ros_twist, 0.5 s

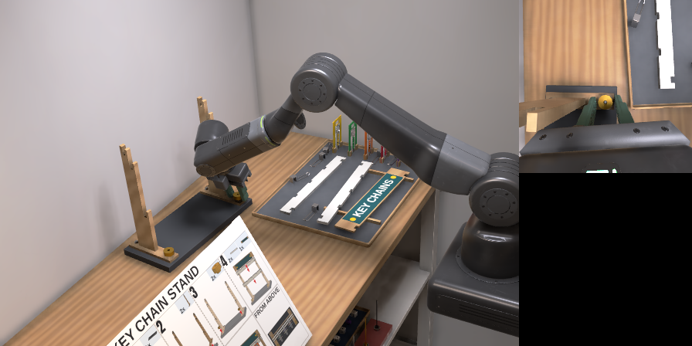R 746 -32 45, 1 -37 -93, -100 -2 0, 33. Base. Camera -242 1352 1107, 47 -72 -51, -86 -51 -8

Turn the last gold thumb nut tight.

twist: {linear: {x: -0.003, y: -0.003, z: 0.003}, angular: {x: 0.00, y: 0.01, z: 1.40}}
gripper: {position: 0.033}
cmd_vel: {linear: {x: 0.000, y: 0.000}, angular: {z: 0.000}}
